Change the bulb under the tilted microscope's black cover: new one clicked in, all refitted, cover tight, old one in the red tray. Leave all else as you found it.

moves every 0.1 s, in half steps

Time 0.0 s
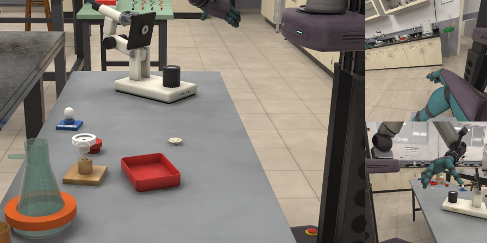C518 R534571753509567574599498490096t515488623i521606624m504606625r487607622l472604602e548467698

R503498499
hold
Ri501500500r500489501l500498501
Ri502500500m501500500r500458494l502476507
Ri502500500m502500500r502437467l506446496
Rm502500500r503450448l507439468
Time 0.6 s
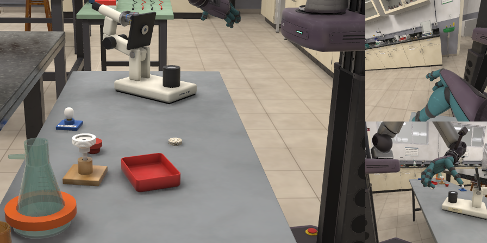C518 R534571753509567574599498490096t515488623i523605624m505606625r488562613l474576609e548467698

Rl505462455
Rl501489465
Rl500500486
Rr500501495l501500495
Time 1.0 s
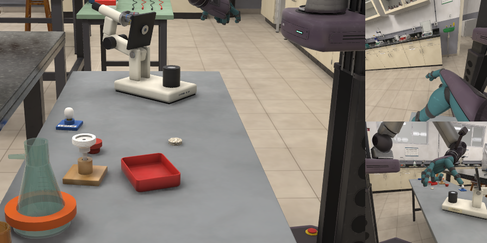C518 R534571753509567574599498490096t515488623i523606624m506606625r490539571l478538563e548467698

R501500498l501501497
R498500499502496501500r500500498l501500498
R492502498504492500500r500500499l500501499
R485504499507484499500e483502482
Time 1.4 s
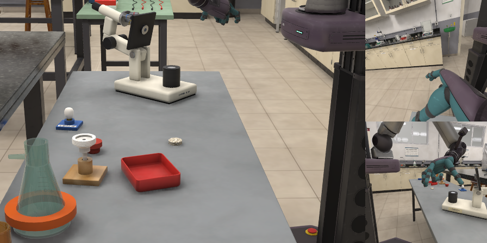C518 R534571753508566575600498491096t515488623i523606624m506606625r490540567l479538560e547467698

R475508496508476498500e473504470
R464510494511468497500e466506459
R456512490513460498500e461508449
R446514487513454498500e455508439
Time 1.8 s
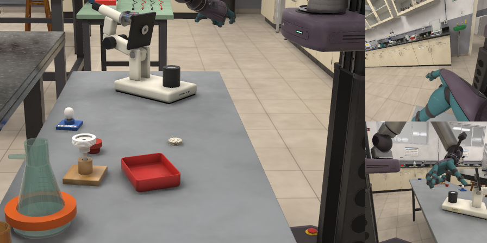C518 R528572753497562578600497506096t515488623i523606624m506606625r490540566l479539560e543468692

R437514477514446496500e453510427
R428516470512440495500e452510417
R421516457510434494500e454512405
R418518446507430492500e457512395
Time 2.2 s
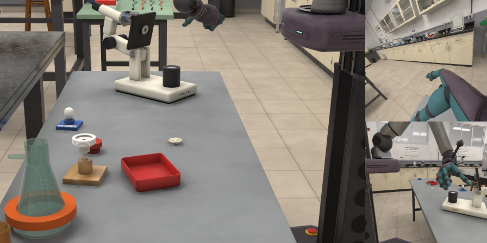C518 R516575749474557578593493536096t515488623i523606624m506606625r490540566l479539560e535470680

R417518435504426488500e460514385
R421520423500424487500e468514378
R427522413500424484500e475514370
R437524402497426480500e485516364
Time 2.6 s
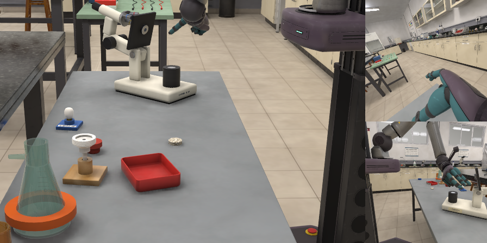C518 R502578737449558563571487570096t515488623i523606624m506606625r490540566l479539560e530472662

R450524395495430477500e496516361
R462522393492434473500e507516361
R478520395494438469500e517514364
R494516399493444467500e527516367
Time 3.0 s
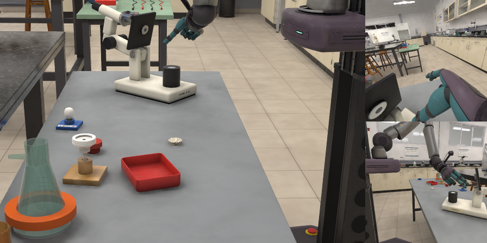C518 R494582720438568539538482591096t515488623i523606624m506606625r490540566l479539560e530475641

R506514405496450466500e533516372
R517510414496456466500e540514381
R526506423498462467500e546514391
R534502434499468468500e549514401
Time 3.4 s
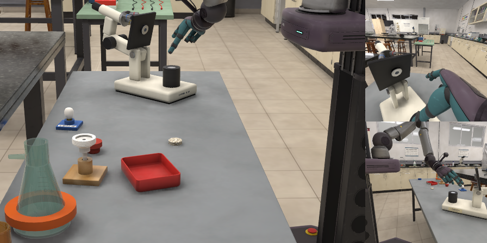C518 R496585705444580522510480597096t515488623i523606624m506606625r490540566l479539560e535477621

R536498447501474469500e550512411
R535496456504478472500e548512424
R534494466503482477500e544510435
R530494473503486481500e539510449
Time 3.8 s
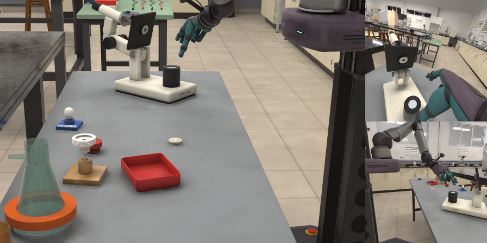C518 R501585696455588516493478597096t515488623i523606624m506606625r490540566l479539560e543478609

R526494482501490485500e532508458
R520494488501494489500e525506470
R513496493501496494500e515504481
Re507502490
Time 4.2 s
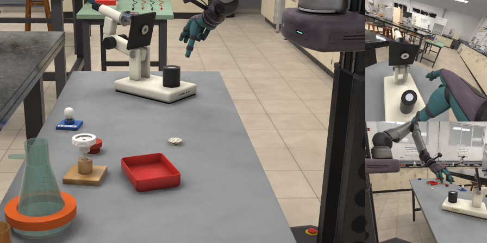C518 R505584694460590515487478597096t515488623i523606624m506606625r490540566l479539560e547479603

hold
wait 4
R503498504
hold
hold
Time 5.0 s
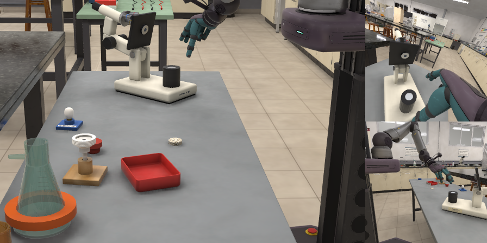C518 R505584693460590515487478597096t515488623i523606624m506606625r490540566l479539560e548479603

R503500504
hold
hold
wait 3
R493504505489504492500t500505501i500492501m500495500
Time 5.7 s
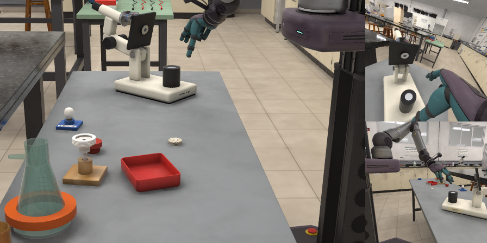C518 R505584694460591515487478597096t515488623i523605624m506606625r490540566l479539560e547479603

R482508508477508483500
R467514514463514471500t500506501m500495500
R456518517454516464500t500505500i501498500m500495500
R450520521447518460500t500505501i500498500m500498500l500500499
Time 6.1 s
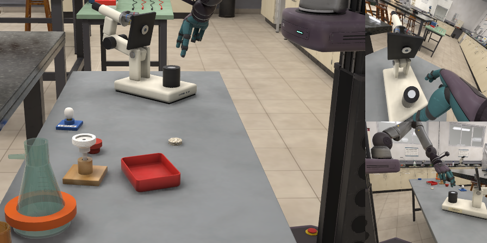C518 R501587695475597500492498600087t515496624i524597625m506599625r490540566l479539560e544474612

R450518521445518459500t500513502i500493501m500494500r500500498l500500498
R456518519449518461500t500501500i500501500m500498500r500500499l500500499
R465518518455516466500t500497499i500502500l500500501
R477524513468510476500r500500501l500500501
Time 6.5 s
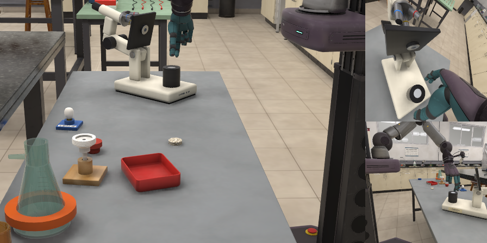C518 R494590697494597475504525597083t515498625i524596626m506596625r490540565l479539559e536473627

R485530508480506487500
R494524503
hold
R500506500498500499500
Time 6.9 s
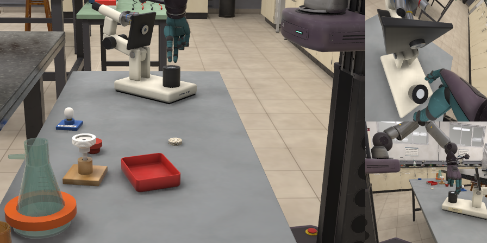C518 R493594697497595469507531595085t515497624i523596626m506597625r490540566l479539560e531475633

hold
hold
R502498501
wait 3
R502516501t500506500i500496500m500495500
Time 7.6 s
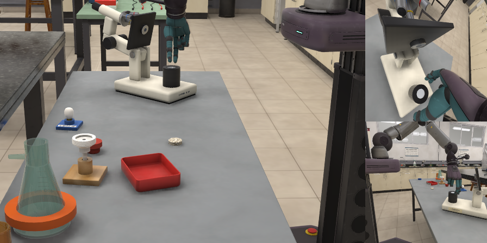C518 R493594697498595469507531595085t515497624i523596626m506597625r490540566l479539560e531475633

R502534501
R502550501t500506500i500496500m500495500
R504554502t500504500i500496500m500496500
R502554501t500501500i501500500m501500500
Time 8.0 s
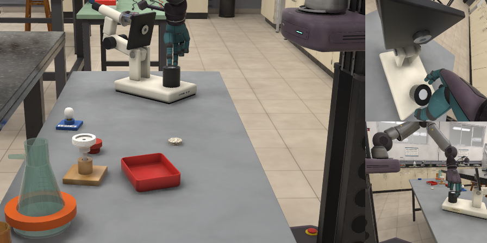C518 R493600697498595469507531595073t515504624i523591626m506591625r490540566l479539560e528479635

R502548501t500509500i500497500m500496500r500500499l500500499
R502534501t500501500m500499500r499500500l501500500
Rt500508500i500496500m500495500r500500499l500500499
Rt500497500i500499500m500501500r500500501l500500501
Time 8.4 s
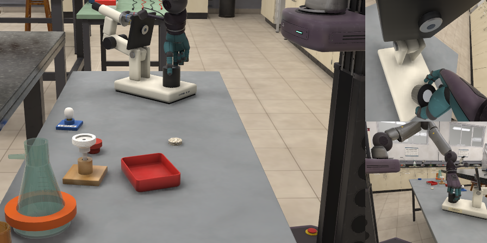C518 R493607697498595469507531595065t515508624i524588626m506588625r490540566l479539559e525483636

Rt500497500m500501500
Rt500495500
Rt500498500
Rt500505500i500496500m500495500
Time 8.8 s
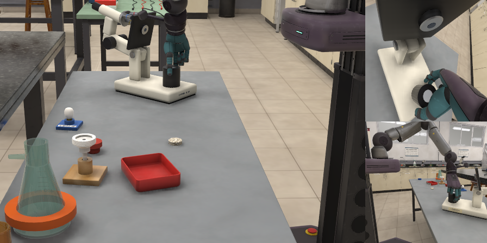C518 R493607697498595469507531595069t515505624i524588626m506589625r490540566l478539560e525483636

Rt500505500
R502500501500498500500t500505500i500496500m500495500
Rt500499500i500496500m500495500
R502500501500496500500t500499500i500496500m500495500
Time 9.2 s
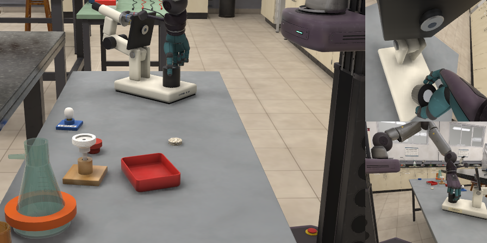C518 R493607697498595469506531595059t515508624i524582626m506582625r490540566l478539560e525483636

R502498501500496500500i500495500m500495500
R502498501500494500500i500495500m500499500
R500498500500488500500i500495500
R500498500500480500500t500508500i500497499m500496499r500500499l501500499
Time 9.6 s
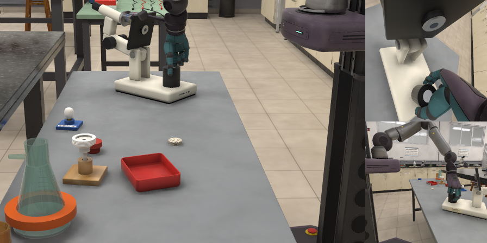C518 R493607697500595469502531595058t515507624i524579626m506581626r490540566l478539560e525482637

R498498499500460500500t501525497i499489498m500488497r500500497l501500498
R498500499500438500500t502539491i498481496m500480494l501500497
R497500496499404502500t502542489i498479495m500479493r500500497
R496500495497374501500t499542488i498476494m500477493r500500497l501500497
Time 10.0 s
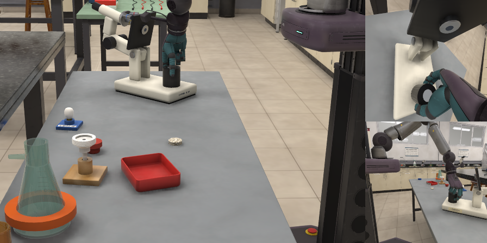C518 R493607697511595471470531590051t520512624i523578625m506578625r490540563l479539557e527478644

R495498493497352501500t497541488r500500497
R496498491497340501500r500500497l500500498
R497498489497336501500t497541488i499476495r500500497l500500498
R499498488496336500500
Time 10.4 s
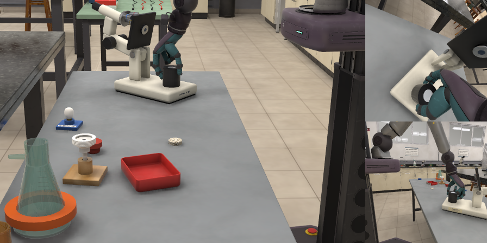C518 R493607696529595490412530538051t516512624i524578625m506579625r490540559l479539554e534469675

R503498490496336500500r500501497l500501498
R505498491496336498500
R507498492496336498500
R507498495497336496500m499476493r499501499l500501499
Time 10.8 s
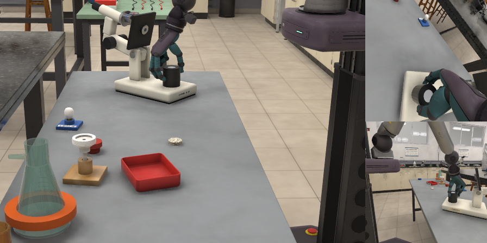C518 R493607695526595515416530456051t514512624i525577625m506579625r490541557l479540552e547474705

R508496498499338497500
R510496499502338496500
R511496501502338496500t503542489r500502499l500501499
R510496503504336497500
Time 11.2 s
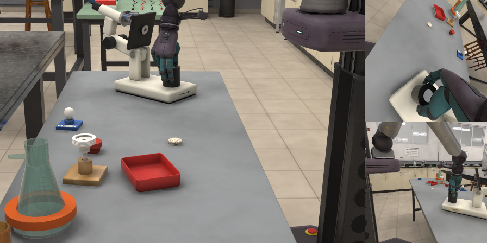C518 R494607695508595529470530409051t514512624i525577625m506579625r490542556l478541552e554486721

R509498505504336497500
R509498505503340499500
R506498506503362499500
R504498505504390500500
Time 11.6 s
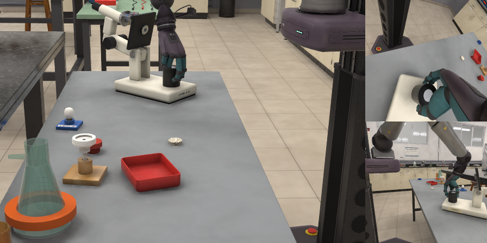C518 R494607696482596523555529422051t515513624i525578625m506579625r490543556l478542551e551494724

R503498504504428500500
hold
Rt503541488i497476494
hold
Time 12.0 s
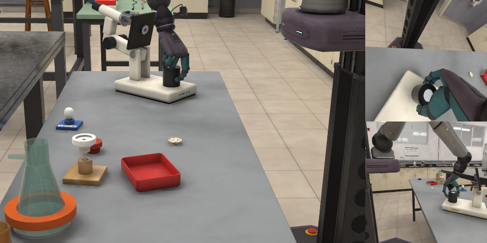C518 R494607696478596518572529437051t515513624i525578625m506579625r490543556l478542551e549495723

hold
R500498500505500503500
hold
Rt502531493i498482496m500481495
Rt501511499i499494499m500493499
R500498500504504502500t500499500i500501500m500501500
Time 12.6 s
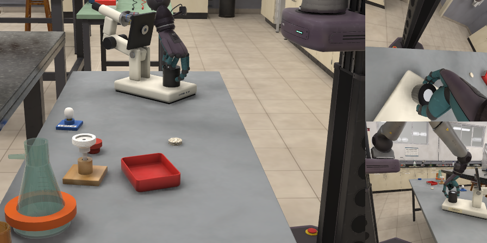C518 R494607696478596519572529437052t515513624i525578625m506580625r490543556l478542551e549495722

R500498500504506502500t500497500i500503500m500503500
R501498498504510502500t500495500i500504500m500504500
R501500498504528502500t500491500i499509500m500509500r500498503l501498504
R500500496502550501500t500494500i499509500m500509500r500497504l500499503
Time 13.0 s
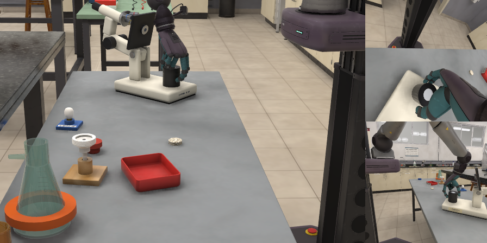C518 R494607696478595521569531434063t515507624i524585625m506586626r490542557l478541552e549494722

R498500495502586501500t500498500i499504500m500503500r500499505l501498506
R497498494500614500500r500499503l500500503
R496498495500636500500m500497500l500500503
R495498497500644500500i500499500r500500502l500500502
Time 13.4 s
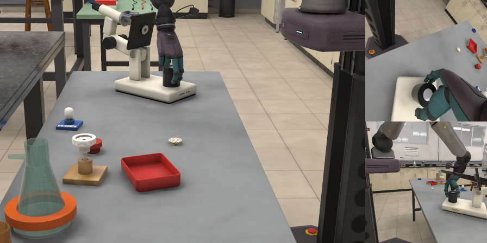C518 R494607696492595530526531409069t515505624i524589625m506589626r490540562l478540557e551491722

R494498499500648500500r500500502
R494498499499648502500r500500502
R493498501499650502500r500500502l501500501
R494498503499650502500r500500502
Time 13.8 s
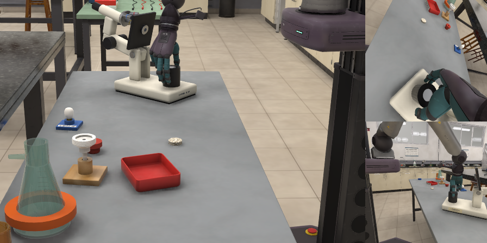C518 R493607696513595528461531414069t515505624i524588625m506588626r490540564l478540558e552483718

R495498504500650500500r500500502
R496498507500650500500l500499501
R498498508502650501500
R499496511502650501500
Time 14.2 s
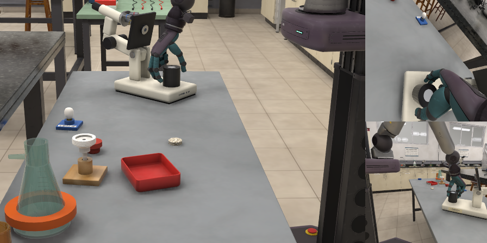C518 R493607696531595506408532478069t515505624i524588625m506588626r490540566l479539560e545473702

R501496512504648502500
R501494512504648502500
R503496511504648502500
R504494509504650502500
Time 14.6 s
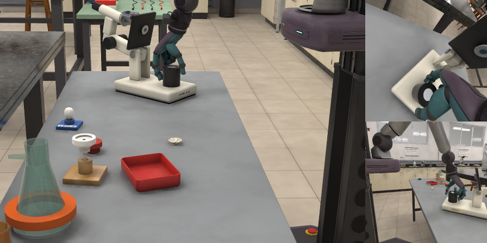C518 R493607696528595485416532543069t515505624i524588625m506588626r490540566l478539560e534469675

R505496507503650499500
R504496505503646499500
R504494502502626501500
R503496499502600501500
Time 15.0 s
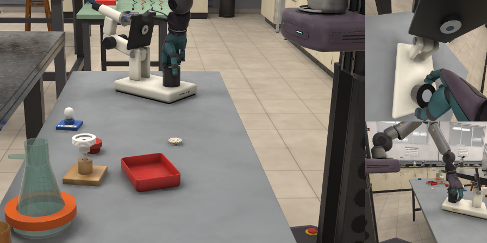C518 R493607697506595469480532593069t515505624i524588625m506588626r490540566l478539560e527478645

R503498499502564501500
R503500499501534498500
hold
hold
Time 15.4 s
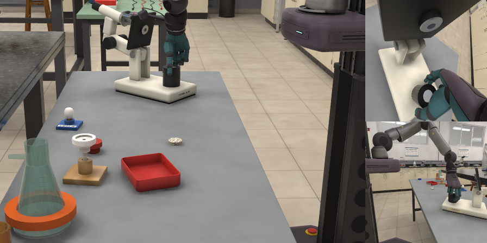C518 R493607697498595469507531595068t515505624i524588625m506588626r490540566l478539560e525483635

hold
R504500502500500500500
Rt500506500i500495500m500495500
hold
R502498501500498500500t500506500i500495500m500495500
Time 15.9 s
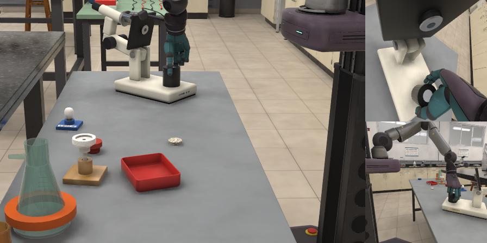C518 R493607697498595469507531595061t515509624i524584625m506584626r490540566l478539560e525483635

R502498501500496500500t500501500i500495500m500495500
R502498501500492500500t500499500i500495500m500495500
R500498500500474500500i500495500m500495500
R498500499500450500500i500499500m500500499
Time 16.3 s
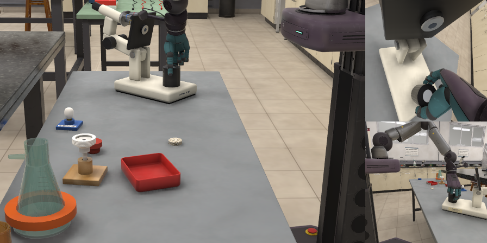C518 R493607697499595469503531595057t515508624i524580625m506580626r490540566l478539560e525483636

R496500498500414500500t500513500i500496500m500496499r500500499l500501499
R495500497497384501500t501523498i499490499m500490498r500500497l501500497
R494498494497364501500t501531495i499485498m500485497l501500497
R495498493499356502500t501528495r500500497l501501497
